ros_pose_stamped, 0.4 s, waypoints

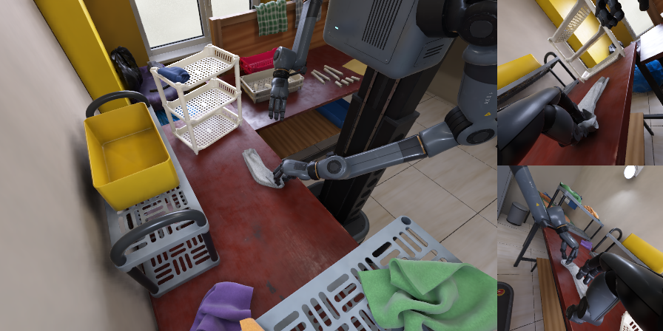R 186 -224 132, 16 20 -97, 63 74 25, 52, tips 17 13 124, 27 81 125, 6 81 125, -16 81 121. L 310 -12 21, 29 -29 -91, -63 66 -41, 0, tips 16 -36 124, 24 -53 126, 6 -53 126, -13 -48 121. Base. Camera 666 444 743, -29 -59 -75, -88 47 -3
right_pose: {position: {x: 0.1862, y: -0.2236, z: 0.1319}, orientation: {x: 0.342, y: 0.931, z: 0.121, w: 0.042}}
right_gripper: {position: 0.0517}
right_thumb: {thumb_x: 0.0167, thumb_y: 0.0129, thumb_z: 0.1235}
right_index: {index_x: 0.0266, index_y: 0.0808, index_z: 0.1250}
right_middle: {middle_x: 0.0056, middle_y: 0.0814, middle_z: 0.1247}
right_ring: {ring_x: -0.0156, ring_y: 0.0808, ring_z: 0.1214}
left_pose: {position: {x: 0.3102, y: -0.0118, z: 0.0214}, orientation: {x: -0.364, y: 0.908, z: -0.193, w: 0.080}}
left_gripper: {position: 0.0004}
left_thumb: {thumb_x: 0.0162, thumb_y: -0.0364, thumb_z: 0.1239}
left_index: {index_x: 0.0240, index_y: -0.0533, index_z: 0.1257}
left_middle: {middle_x: 0.0056, middle_y: -0.0533, middle_z: 0.1257}
left_ring: {ring_x: -0.0127, ring_y: -0.0481, ring_z: 0.1209}
base: {forward: 0.0000, left: 0.0000, turn_left: 0.000}

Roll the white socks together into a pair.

right_pose: {position: {x: 0.1867, y: -0.2237, z: 0.1318}, orientation: {x: 0.342, y: 0.931, z: 0.121, w: 0.042}}
right_gripper: {position: 0.0521}
right_thumb: {thumb_x: 0.0164, thumb_y: 0.0125, thumb_z: 0.1237}
right_index: {index_x: 0.0264, index_y: 0.0810, index_z: 0.1250}
right_middle: {middle_x: 0.0056, middle_y: 0.0814, middle_z: 0.1239}
right_ring: {ring_x: -0.0159, ring_y: 0.0808, ring_z: 0.1217}
left_pose: {position: {x: 0.3179, y: 0.0099, z: 0.0341}, orientation: {x: -0.363, y: 0.911, z: -0.182, w: 0.075}}
left_gripper: {position: 0.0000}
left_thumb: {thumb_x: 0.0182, thumb_y: -0.0537, thumb_z: 0.1180}
left_index: {index_x: 0.0230, index_y: -0.0402, index_z: 0.1207}
left_middle: {middle_x: 0.0056, middle_y: -0.0464, middle_z: 0.1225}
left_ring: {ring_x: -0.0124, ring_y: -0.0477, ring_z: 0.1207}
